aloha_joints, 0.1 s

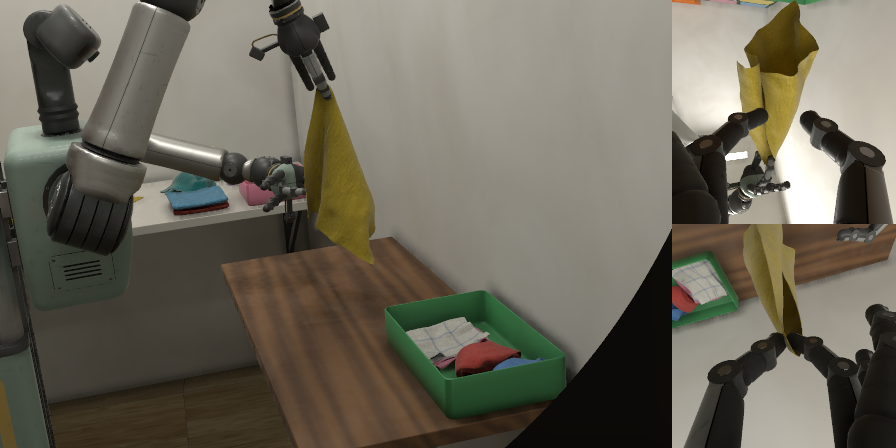R joints 153 -1 -112 76 -74 46 90, 533 52 456, 37 7 -93, 19 97 15, 0, tips 0 -6 146, 23 78 145, 0 9 148, -23 78 145. L joints 76 78 -95 106 8 53 -13, 530 205 232, 18 -98 1, 98 18 0, 29, tips 0 24 145, 23 -102 129, 0 -22 147, -23 -102 129. Torso joints 647. Base. Camera 53 -1603 686, 27 92 -27, 95 -30 -9
[1.327, 1.365, -1.664, 1.843, 0.136, 0.918, -0.220, 0.23, 0.000, 0.024, 0.145, 0.023, -0.102, 0.129, 0.000, -0.022, 0.147, -0.023, -0.102, 0.129, 2.668, -0.009, -1.961, 1.332, -1.291, 0.806, 1.569, 0.00, 0.000, -0.006, 0.146, 0.023, 0.078, 0.145, 0.000, 0.009, 0.148, -0.023, 0.078, 0.145, 0.647, 0.000, 0.000, 0.000]

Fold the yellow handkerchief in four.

[1.309, 1.377, -1.664, 1.862, 0.165, 0.886, -0.218, 0.23, 0.000, 0.025, 0.145, 0.023, -0.103, 0.129, 0.000, -0.023, 0.147, -0.023, -0.102, 0.130, 2.665, -0.005, -1.961, 1.335, -1.282, 0.799, 1.618, 0.00, 0.000, 0.004, 0.140, 0.023, 0.078, 0.145, 0.000, -0.008, 0.140, -0.023, 0.078, 0.145, 0.647, 0.000, 0.000, 0.000]
